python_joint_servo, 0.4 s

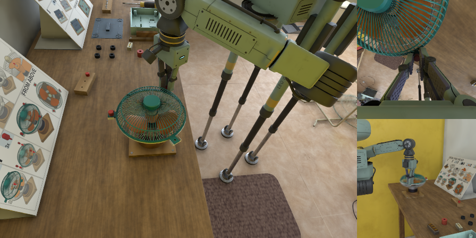R joints -71 105 66 125 -117 -100 111, 573 28 139, 0 0 -100, 16 -99 0, 11. Torso joints 578. Base. Camera 844 437 575, -40 -50 -77, -84 53 10
arm.servo_j([-1.243, 1.840, 1.146, 2.178, -2.040, -1.746, 1.943])
arm.gripper.move(0.011)
torso.move(0.578)
base.move(0.000, 0.000, 0.000)

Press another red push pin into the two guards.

arm.servo_j([-1.240, 1.846, 1.139, 2.173, -2.048, -1.750, 1.937])
arm.gripper.move(0.026)
